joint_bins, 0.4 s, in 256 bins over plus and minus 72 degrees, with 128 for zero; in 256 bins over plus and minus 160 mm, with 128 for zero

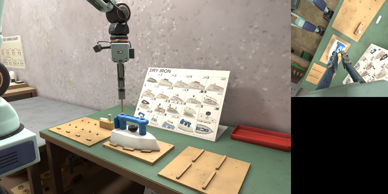R joints 4 10 -9 114 2 56 -152, 426 -84 1042, 0 1 -100, 68 73 1, 13. Torso joints 369. Base. Camera -101 -629 1204, 75 62 -23, 63 -78 -2

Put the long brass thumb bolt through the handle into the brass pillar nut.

128 129 128 129 128 126 128 0 128 128 128 128
